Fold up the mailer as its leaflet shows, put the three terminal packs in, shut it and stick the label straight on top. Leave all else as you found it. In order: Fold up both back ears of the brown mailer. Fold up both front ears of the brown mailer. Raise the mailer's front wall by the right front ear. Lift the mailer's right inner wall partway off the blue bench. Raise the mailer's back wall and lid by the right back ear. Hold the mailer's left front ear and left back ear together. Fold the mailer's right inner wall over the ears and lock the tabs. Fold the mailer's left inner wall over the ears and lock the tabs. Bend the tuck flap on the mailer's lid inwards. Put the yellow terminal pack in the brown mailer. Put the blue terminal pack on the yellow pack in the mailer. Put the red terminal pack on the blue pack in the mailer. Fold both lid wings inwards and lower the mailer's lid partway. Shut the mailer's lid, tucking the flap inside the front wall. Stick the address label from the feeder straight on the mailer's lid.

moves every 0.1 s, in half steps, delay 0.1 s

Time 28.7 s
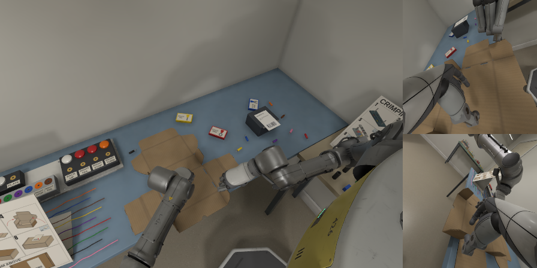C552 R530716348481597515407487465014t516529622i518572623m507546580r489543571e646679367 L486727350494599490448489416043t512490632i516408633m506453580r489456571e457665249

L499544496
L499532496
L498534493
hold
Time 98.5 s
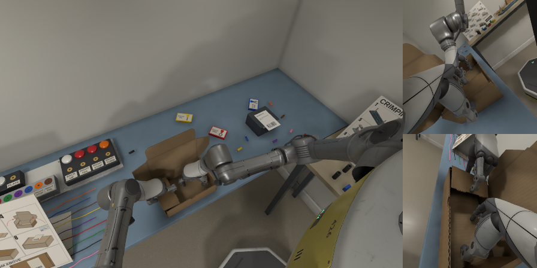C552 R495732359507600500400506504043t512510631i517592633m507547580r489544571e604684372 L464722341512598516415518451030t516472621i516402624m507451568r489454560e452660240

L506502502500500500500t499503501i500519499m500502513r500503511
L501504498496500505500t499508501i501521498
L497504497493500509500t499505501i500506500
Ri502497501 L495504496495500509500t499499500i500502501m500499500r500499500
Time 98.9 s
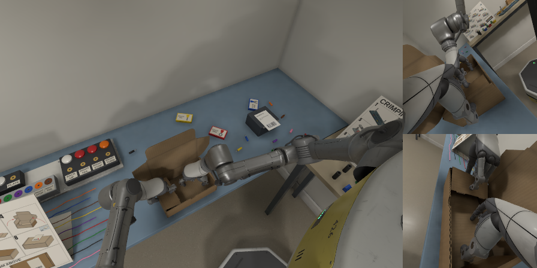C552 R495732359507600500400507504044t512510631i517593633m507547580r489544571e604684372 L465722341512598515415518450025t515477622i516418624m507453579r489457570e452660240

L495502496t500497500i500500501m500500497r500499497
L495502495t501494499i501505498r500500497
L497502495501500498500m500500497r500500497
Ri502496501 L497502497t500497499
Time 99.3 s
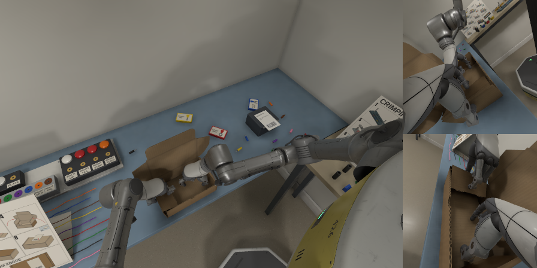C552 R495732359506600500400506504044t512510631i516593633m507547580r489544571e604684372 L464723340508599514414514450026t515478623i517419625m507453577r489456569e452660240

L495502496501500498500t500496499i501506499
L495500496t500496499
L495502496t500497499
Ri502495501 L497502497500500500500t500498500
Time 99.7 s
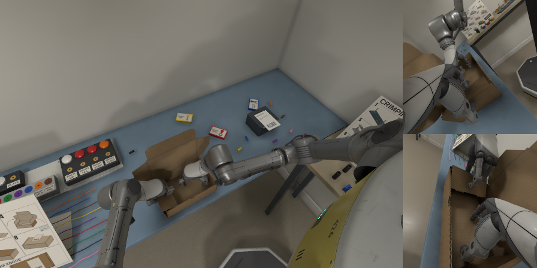C552 R495732359506600500400506504044t512510631i516593633m507547580r489544571e604684372 L464723340510599514415515450023t515475622i517420623m507453576r489456567e452660240

Lt499499500
Lt499499500
L497502497500500500500t499499499
Ri502495501 L497496497505500491500t499499499
Ri502494501 L496490499512502480500t499499500
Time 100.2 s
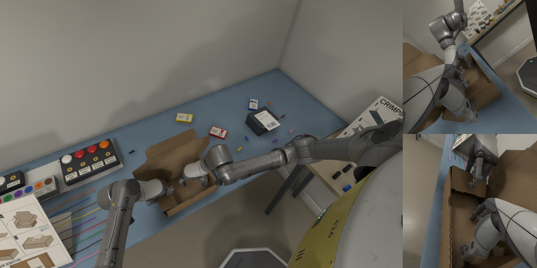C552 R495732359506600500400506504044t512510631i516593633m507547580r489544571e604684372 L464723340510598514415516450021t516474622i517420624m507453576r489456567e452660240

L498486499516502473500t500496500i501505499
L500482500518502472500t500495500i500504500e509510507
L500486500519504470500t500494499e511510513
L500494500519504470500t500495499i500503500
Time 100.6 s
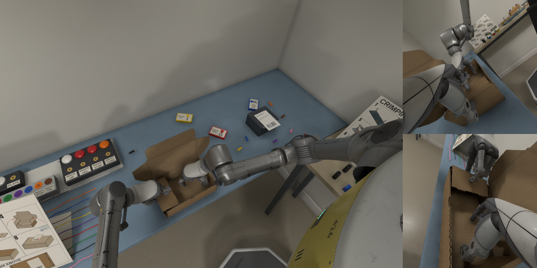C552 R495732359507600500400507504043t512510631i516592633m507547580r489544571e604684372 L463720340527593524419535454016t516473622i518427623m507453576r489456567e453662239

L502500501512502479500t500495499i500503499
Lt500495499i500503499m500500501r500500501
L502502501501500498500i500503499
L502504501t500496500
